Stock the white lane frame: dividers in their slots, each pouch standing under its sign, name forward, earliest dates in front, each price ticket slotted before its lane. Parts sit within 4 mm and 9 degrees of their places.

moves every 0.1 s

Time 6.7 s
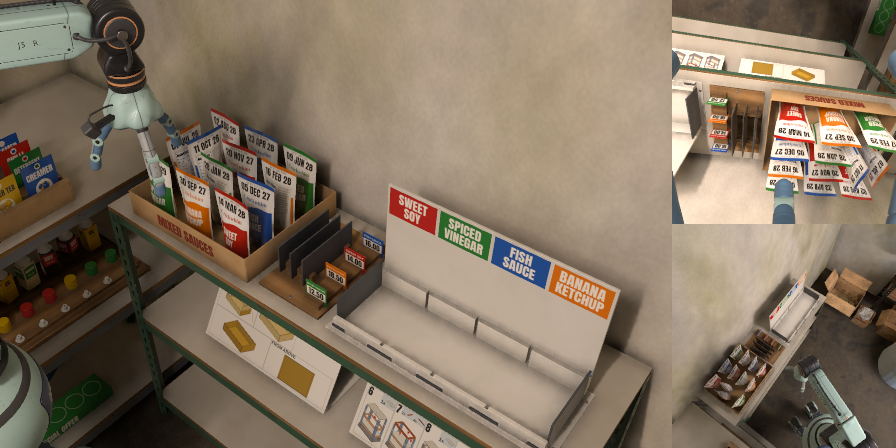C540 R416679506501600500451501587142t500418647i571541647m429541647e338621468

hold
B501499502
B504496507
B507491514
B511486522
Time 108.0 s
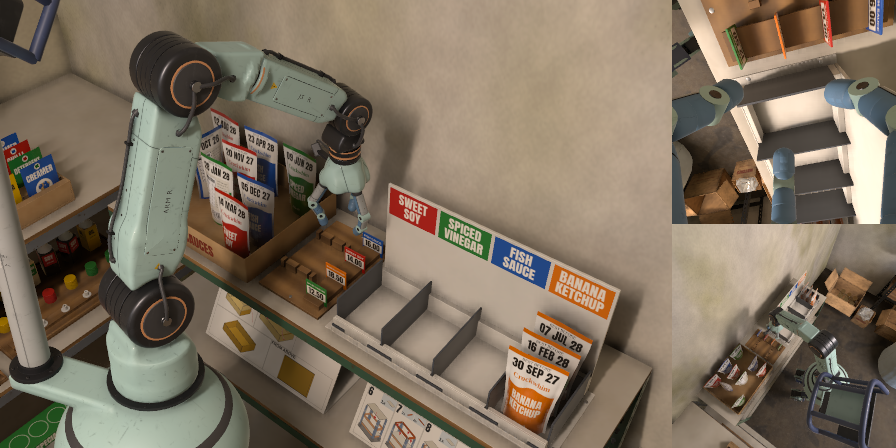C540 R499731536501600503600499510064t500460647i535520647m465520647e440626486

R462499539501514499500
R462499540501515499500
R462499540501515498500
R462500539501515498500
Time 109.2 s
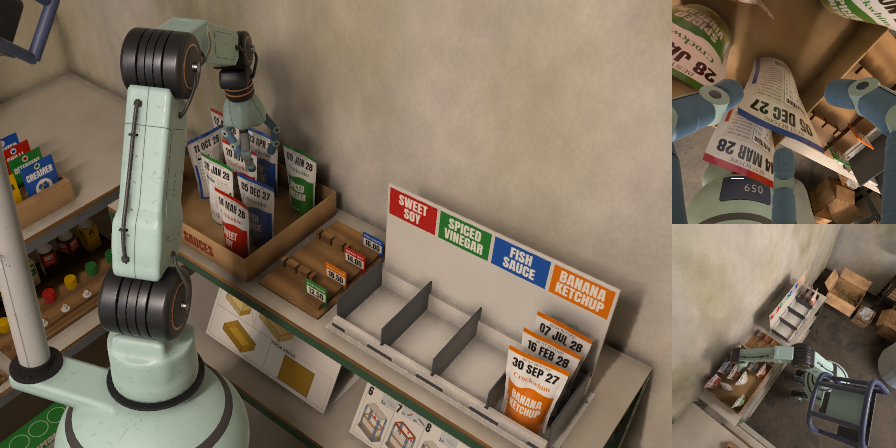C540 R449730589511599500584491446064t500460647i535520647m465520647e430634509

R462499540500511499500
R461499540500510499500
R462500540500507499500
R463501539500505499500
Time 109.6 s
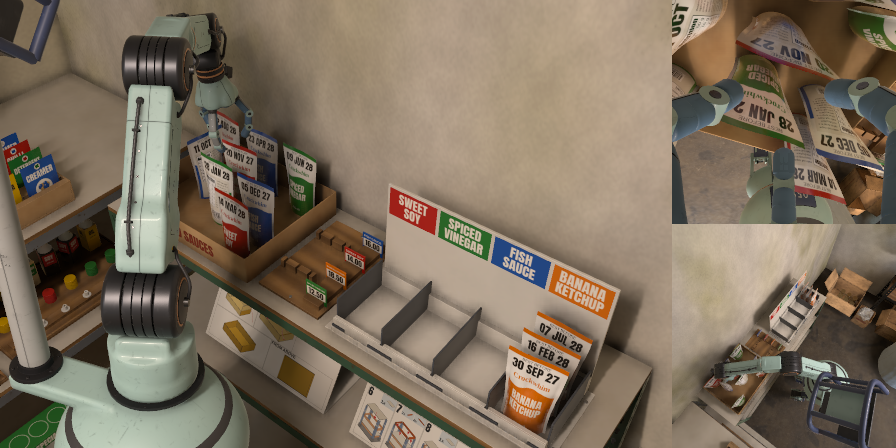C540 R433729606513599497575489435064t500460647i535520647m465520647e424645524

R465503537501503500500
R469507533501502500500
R479510522
R490512511
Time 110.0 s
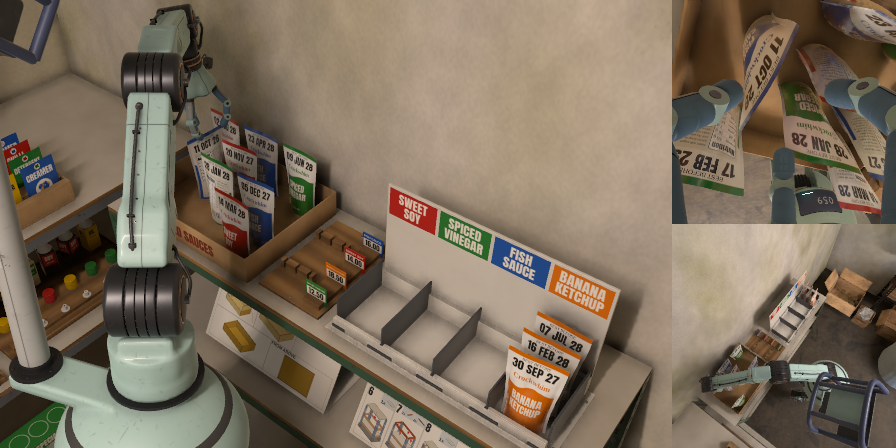C540 R420732620513599497572488432064t500460647i535520647m465520647e418658536

R497508504
hold
R500501500
hold
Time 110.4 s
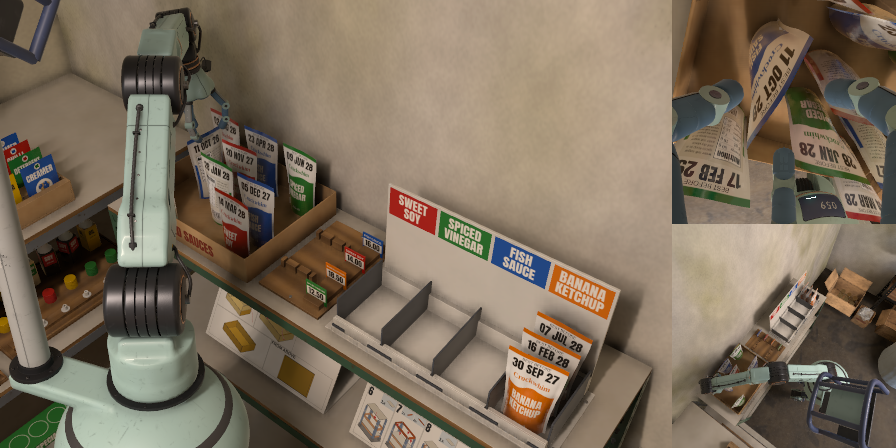C540 R419734621513599498572489432064t500460647i535520647m465520647e417659537

Rt500504500i497498500m503498500
R500503500t500506500i495497500m505497500
R500509501
R500518502t500506500i495497500m505497500
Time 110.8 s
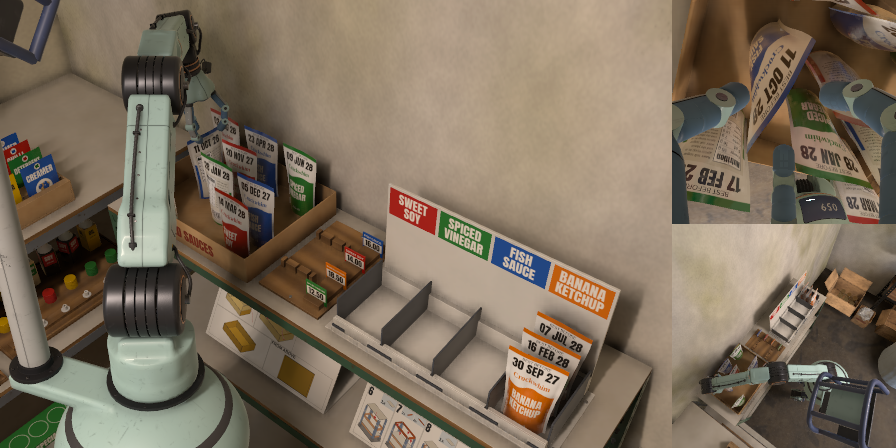C540 R419736621513599498572489432054t500465647i531518647m469518647e417660537

R500526502t500506500i495497500m505497500
R500531501t500506500i495497500m505497500
R500530500t500506500i495497500m505497500
R500524500t500506500i495497500m505497500
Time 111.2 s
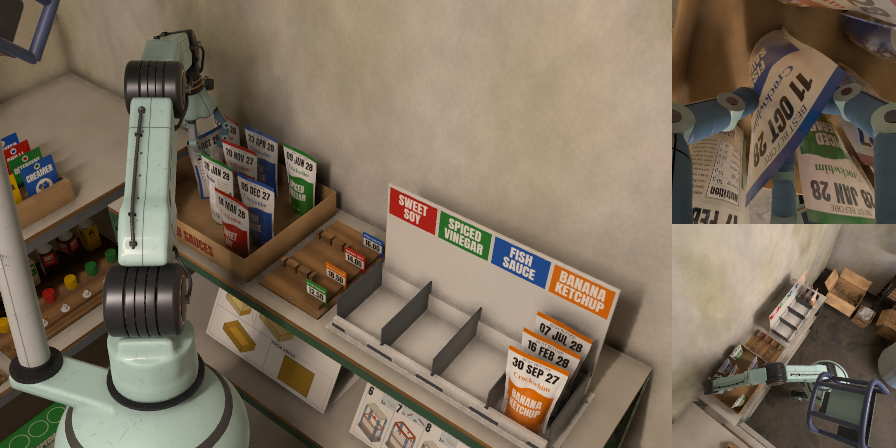C540 R419748622513599497572489432041t500473647i525514647m475514647e417664540

R500517500t500506500i495497500m505497500
R500508500t500506500i495497500m505497500
R500503500t500506500i495497500m505497500
Rt500506500i495497500m505497500
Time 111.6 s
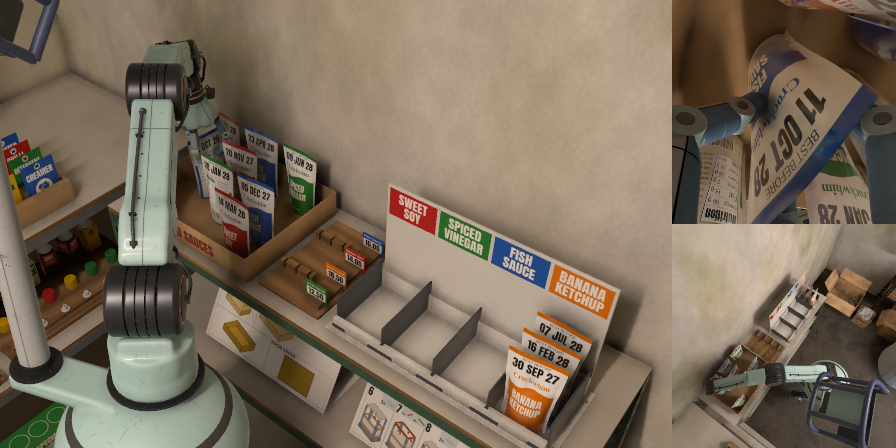C540 R419753622513599498572489432028t500480647i520512647m480511647e417665541

Rt500506499i494497499m506497499
Rt500506499i494497499m506497499
Rt500506499i494496499m506497499
Rt500506499i494496499m506496499
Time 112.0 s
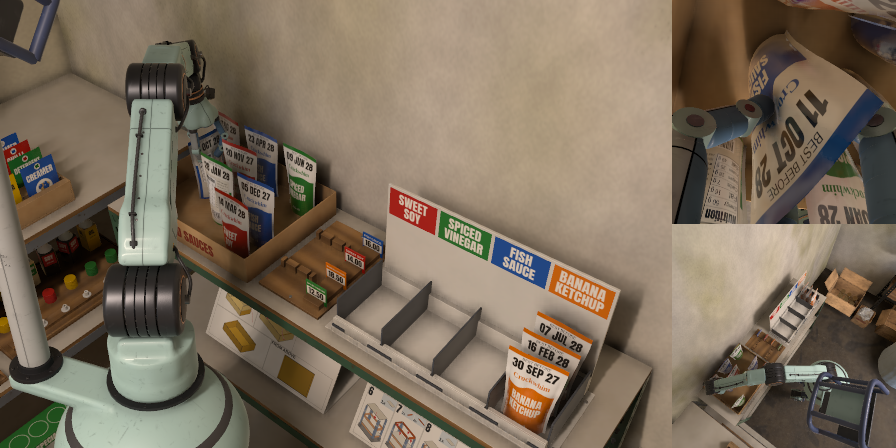C540 R419753622513599498572489432021t500484647i517510648m483510648e417665541

Rt500501499i494496499m506496499
Ri493496499m507496499
Ri493495498m502498498
Ri493495498
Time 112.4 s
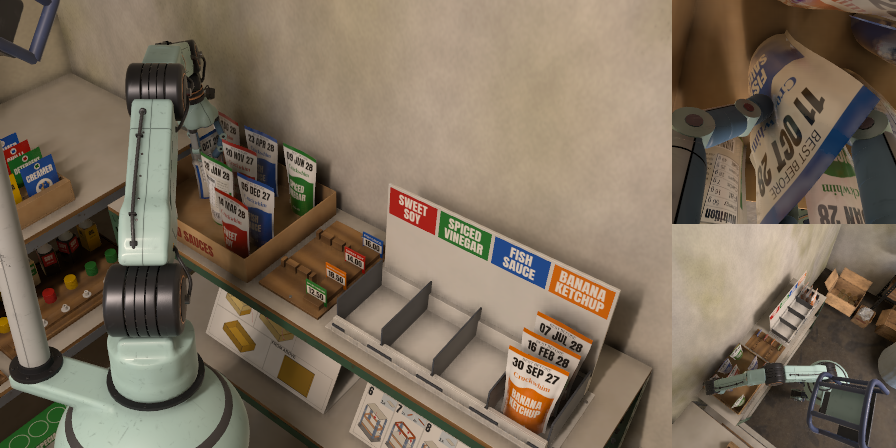C540 R419753622513599498572489432017t500482647i513508648m485509648e417665541

Rt500502499i493495498
Rm502499499
Ri497498498
Rt500506498i493496496m506497498
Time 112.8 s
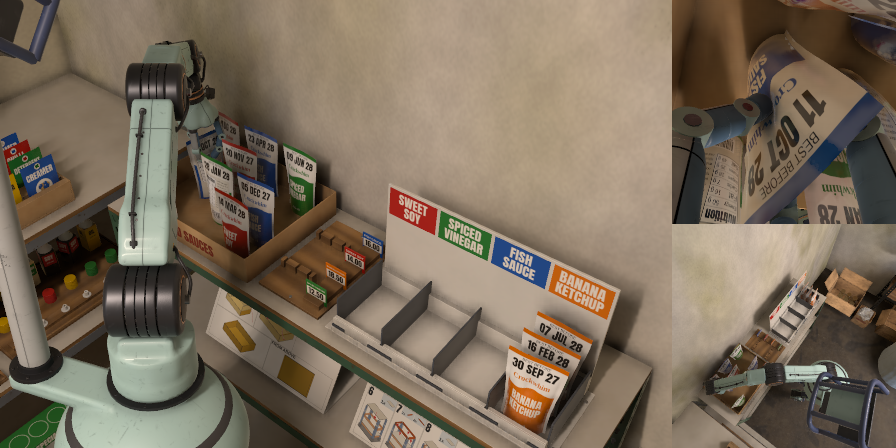C540 R419753622513599498572489432016t500482647i510507648m484509647e417665541

Rt500508497i491494495m509495496
Ri491494495
R500497500
R500490500
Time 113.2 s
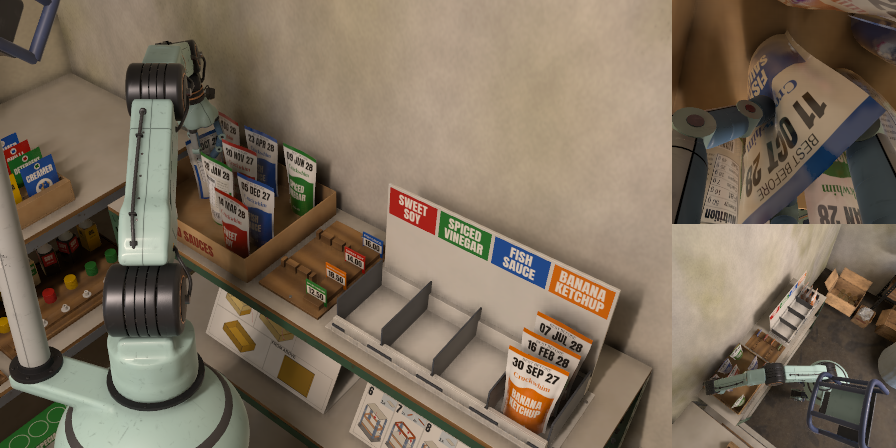C540 R419752622513599498572489432011t500484647i509506647m488507646e417665541

R500479500t500506497i492494495
R500465500
R500453500
R500447500
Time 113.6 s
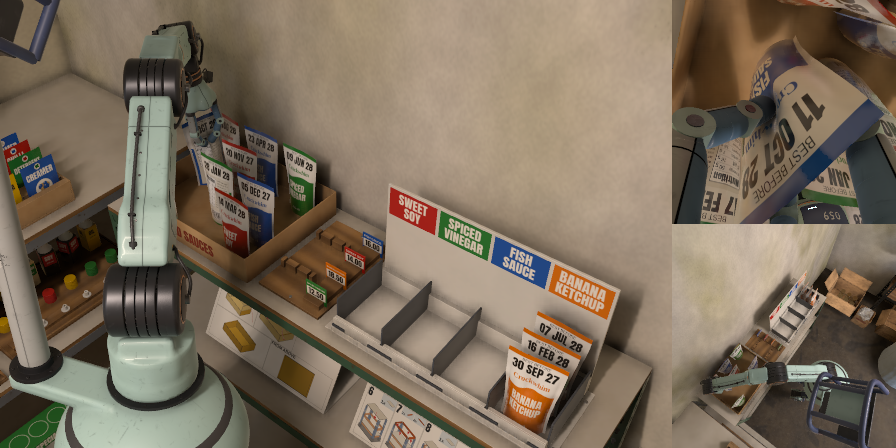C540 R419739622513599498572489432011t500484647i508506647m487507646e417661538

R500445500
R501446500
R502445498
R505445495
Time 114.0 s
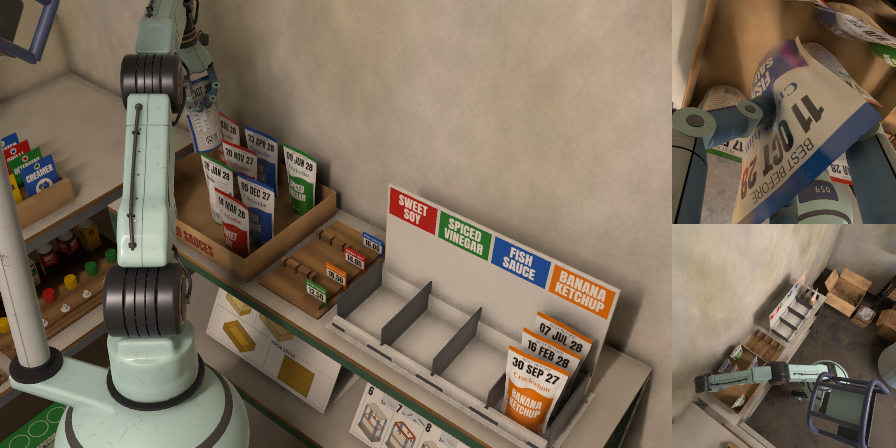C540 R419715621513599498572489432011t500484646i508506647m487507646e417658536

R509449490
R515456483499499500500
R522467476499497500500
R528483469500496500500
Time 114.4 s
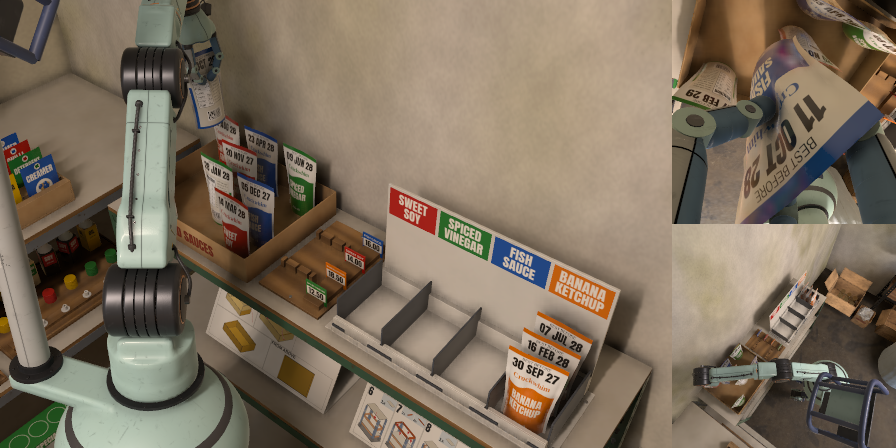C540 R426696614513599498574489433011t500484646i508506647m487507646e420652531

R532497463500495500500
R534504460500492500500
R535507459500489500500
R536508459499487500500
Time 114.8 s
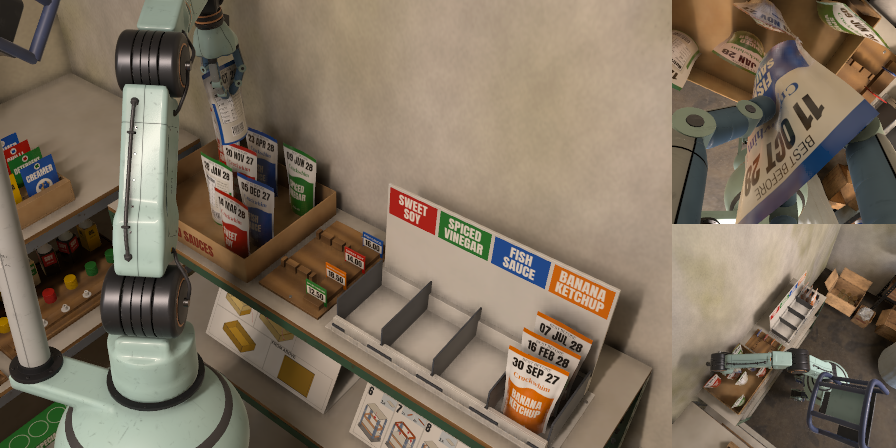C540 R440697597513599500581489443011t500485646i508506647m487507646e426635511

R536508460499486500500
R536508461500485500500
R538508461500485500500
R539507462500485499500
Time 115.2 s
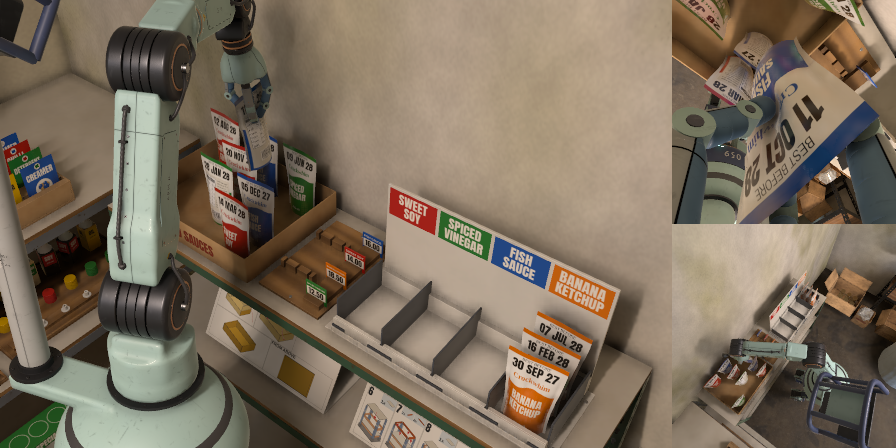C540 R456701580513599503592489462011t500485646i508506647m487507646e429627495

R539507464500485499500
R540508465500484500500
R542509465499484500500
R542508465499485499500
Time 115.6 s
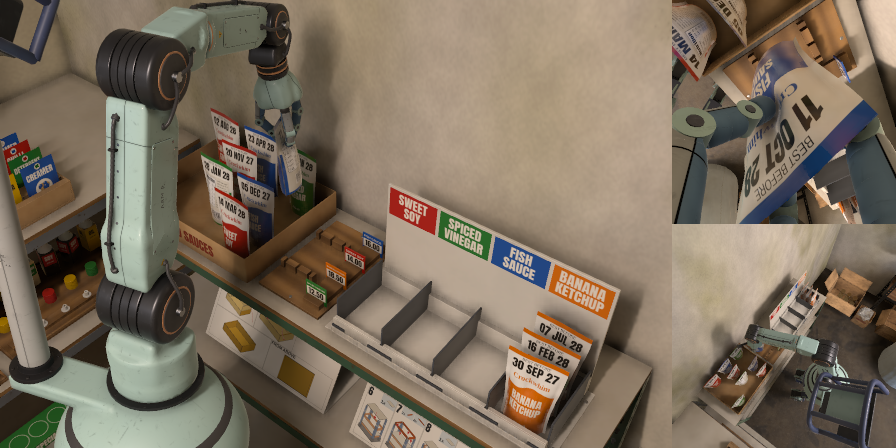C540 R474705564512599505598489485011t500485646i508506647m487507646e430624485

R542508466500485499500
R542508466500484499500
R543508466500484499500
R543508467500484499500
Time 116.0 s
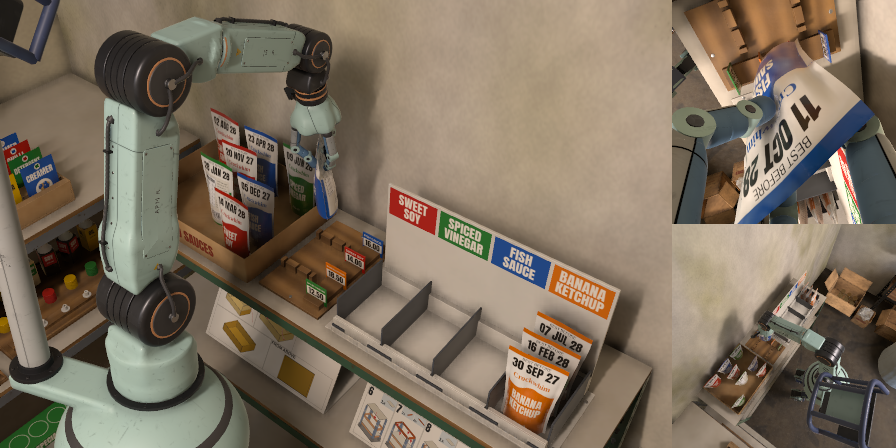C540 R492709549511599509599488508010t500485646i508506647m487507646e431623481

R543508467500484499500
R542508467500484499500
R543508466499484499500
R543509466499484499500
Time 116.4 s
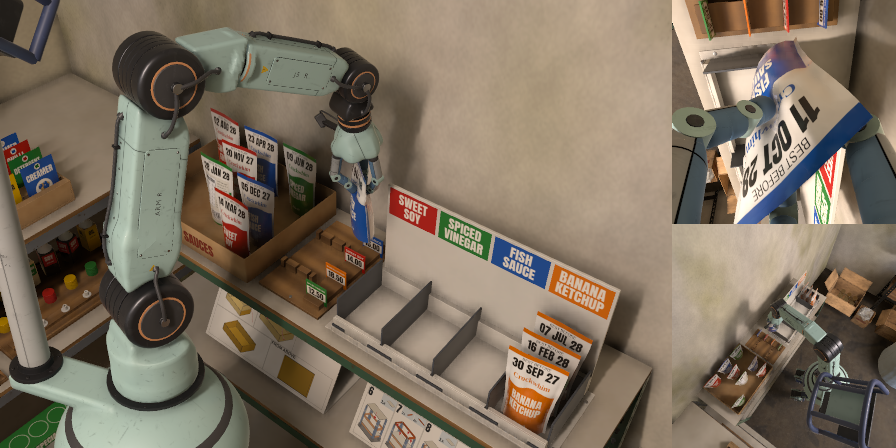C540 R511713534509599511594488531010t500485646i508506647m487507646e437624481

R543509467500485499500
R543508467500485499500
R542508467500484499500
R542509467500484499500
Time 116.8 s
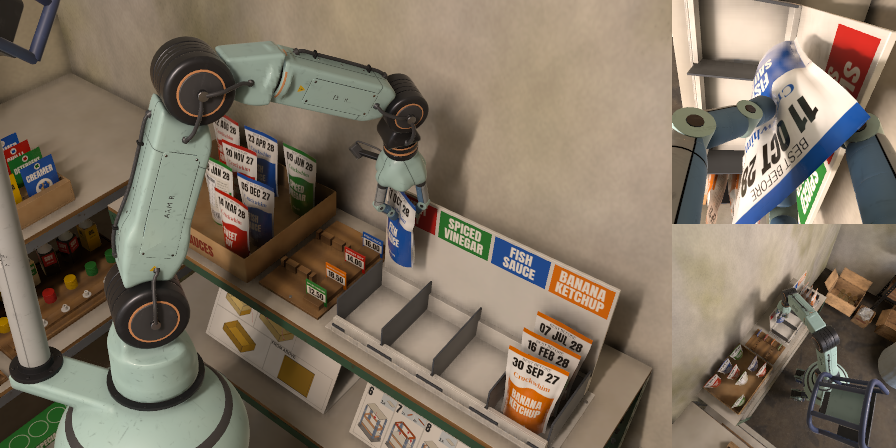C540 R529717519506599513584488552010t500485646i508506647m487507646e449627482

R543509467500484499500
R543509467500485499500
R542509467500487499500
R542509467500489499500
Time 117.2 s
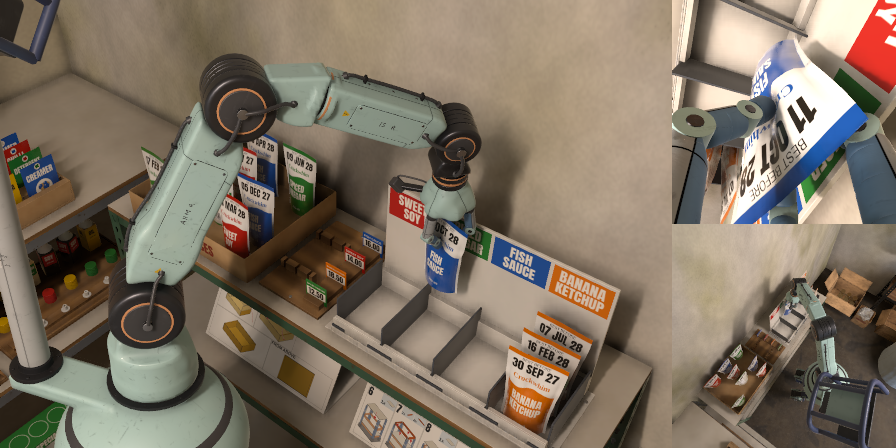C540 R548721505504599515570487570010t500485646i508506647m487507646e464634480

R542510467499491499500
R542513468499494500500
R538518471500496500500
R532526474
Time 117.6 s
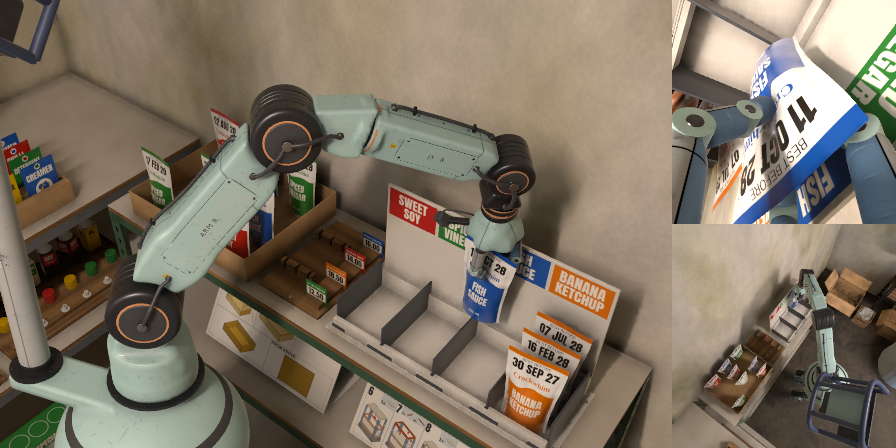C540 R566727491501599514563488577010t500485646i508506647m487507646e481644475

R523533481500499499500
R512538491
R503536498
R500527500
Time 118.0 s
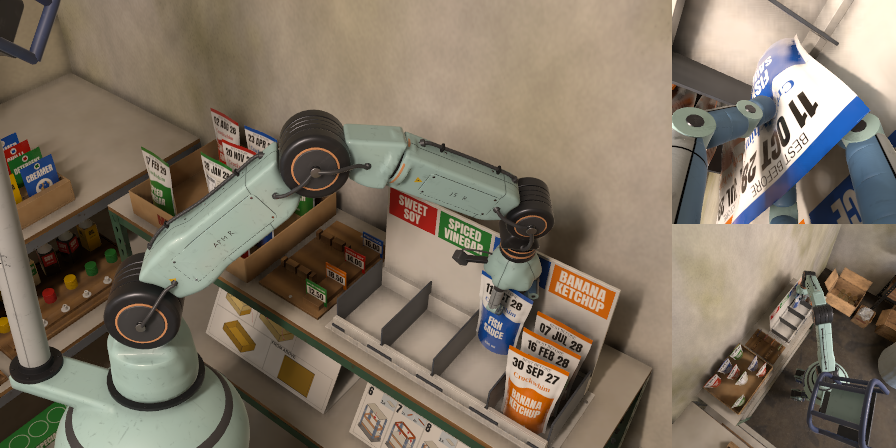C540 R572743485502599515562487578010t500485646i508506647m487507646e489652473

R499517500
R499508500
hold
hold
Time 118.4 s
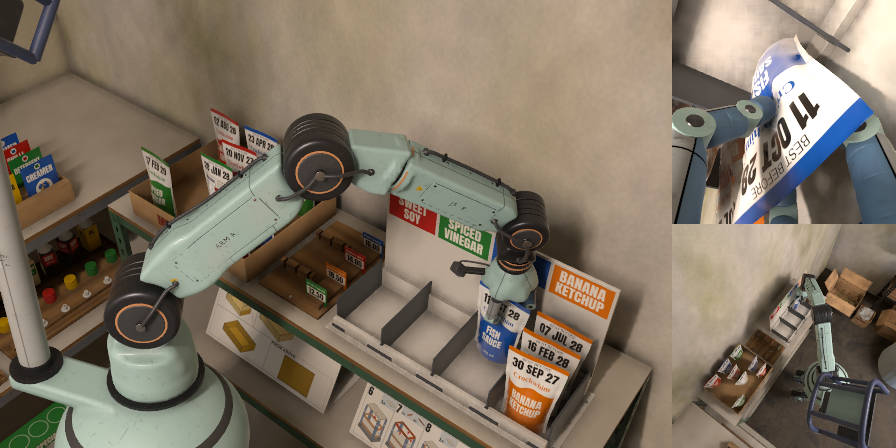C540 R572748485502599515562487578010t500485646i508506647m487507646e490653474

hold
hold
hold
hold
hold
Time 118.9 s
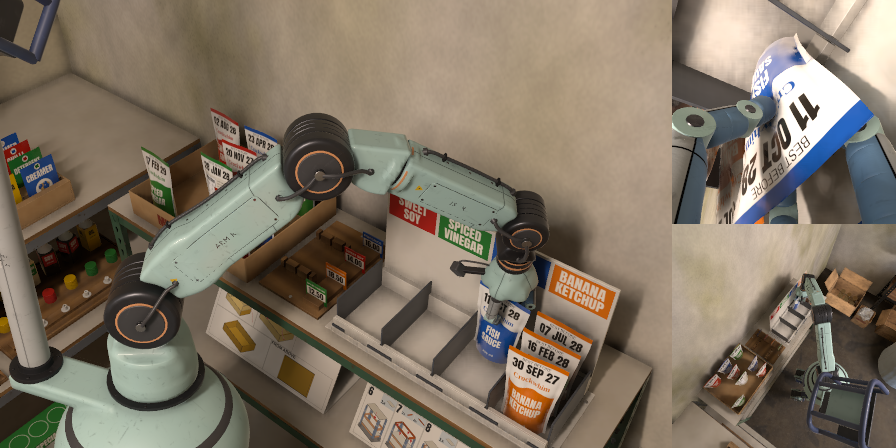C540 R572748485502599515562487578010t500485646i508506647m487507646e490653474

hold
hold
R501500501
R503501502500499500500
R503504502500498500500
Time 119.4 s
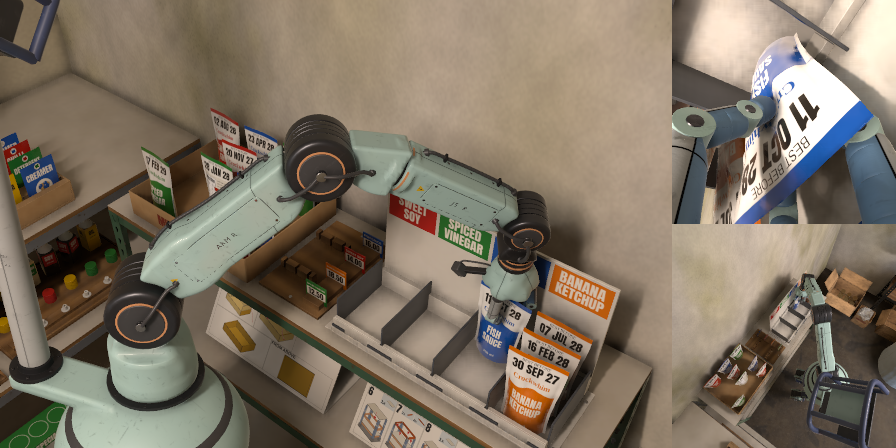C540 R573748486502599514561487578010t500485646i508506647m487507646e491654474

R502506501
R501507501
R500507500
R500506500
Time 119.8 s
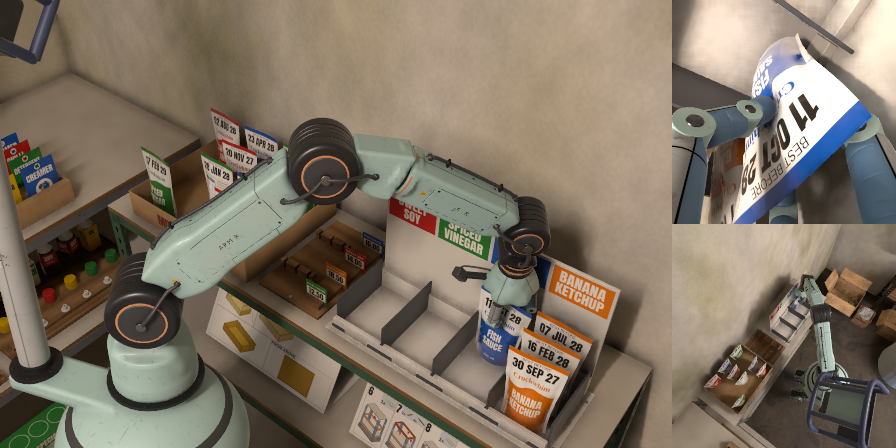C540 R573752486502599515560487579010t500485646i508506647m487507646e492656474

R500505500
R500503500
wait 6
R500500500i493495496
Rt500498499i501499498m499501499
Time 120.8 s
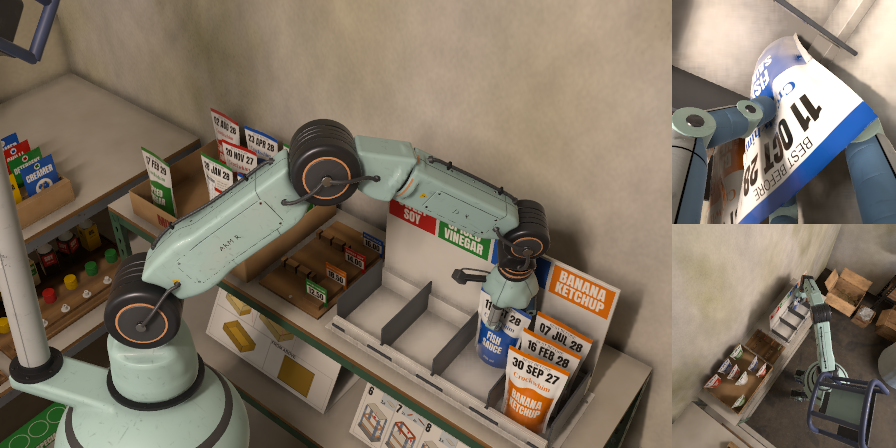C540 R573753486502599515561487579010t500485646i508506647m487507646e493656474

Rt500485501i515508501m487508501
Rt500478500i525513500m479512501
Rt500479500i525513500m481511501
Rt500488500i515508500
